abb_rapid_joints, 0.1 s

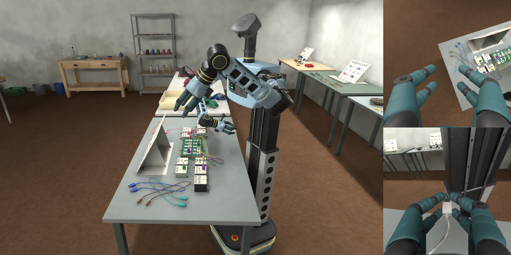R joints 30 52 -93 114 101 -80 -17, 42 -133 186, -90 21 -39, 26 96 -10, 5, tips 19 -11 131, 19 11 131, -19 15 133, -19 -15 133. L joints 87 57 -46 71 -88 99 -119, 575 361 593, 39 -40 -83, -71 -70 0, 40, tips 19 28 131, 19 -28 131, -19 -28 131, -19 28 131. Torso joints 901. Base. Camera 843 1105 888, -33 -84 -43, -93 38 -2
T_ROB_R: MoveAbsJ [30.2,51.8,-92.6,113.9,100.5,-80.3,-17.4], vmax, fine, tool0;
T_ROB_R: g_MoveTo 5.4;
T_ROB_R: Set_thumb [18.6,-10.9,130.9];
T_ROB_R: Set_index [18.6,10.7,131.2];
T_ROB_R: Set_middle [-18.6,14.9,132.6];
T_ROB_R: Set_ring [-18.6,-15.4,132.7];
T_ROB_L: MoveAbsJ [86.5,56.7,-46.0,71.1,-87.7,99.1,-119.4], vmax, fine, tool0;
T_ROB_L: g_MoveTo 40.2;
T_ROB_L: Set_thumb [18.6,28.3,131.3];
T_ROB_L: Set_index [18.6,-28.1,131.4];
T_ROB_L: Set_middle [-18.6,-27.9,131.0];
T_ROB_L: Set_ring [-18.6,27.9,130.8];
Set_torso [900.6];
Set_base [0.0,0.0,0.0];

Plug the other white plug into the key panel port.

T_ROB_R: MoveAbsJ [41.0,44.5,-91.6,119.7,97.9,-92.6,2.7], vmax, fine, tool0;
T_ROB_R: Set_index [18.6,11.4,131.4];
T_ROB_R: Set_middle [-18.6,-8.0,121.7];
T_ROB_R: Set_ring [-18.6,9.6,120.7];
T_ROB_L: MoveAbsJ [86.6,56.7,-46.0,71.0,-87.7,99.2,-119.5], vmax, fine, tool0;
T_ROB_L: Set_middle [-18.6,-27.8,131.4];
T_ROB_L: Set_ring [-18.6,27.6,131.0];
